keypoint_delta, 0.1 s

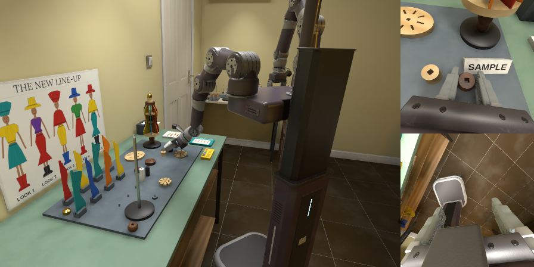R 445 272 1393, 0 100 0, 86 0 51, 94. L -168 588 1310, -69 64 33, 43 0 90, 34. Base. Camera 621, 1 35 94, 100 -2 0

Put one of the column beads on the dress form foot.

R500500500 L500500500495500492504500509 B500500500
